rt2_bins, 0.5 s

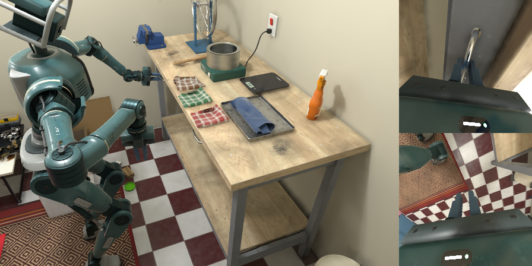R 283 -314 922, 0 0 -100, 98 -18 0, 16. L 563 562 778, 98 0 -22, 22 1 98, 16. Base. Camera 214 -1145 1647, 26 75 -61, 94 -34 -1

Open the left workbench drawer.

0 128 128 128 128 128 128 219 125 128 128 128 128 128 255 128 128 128
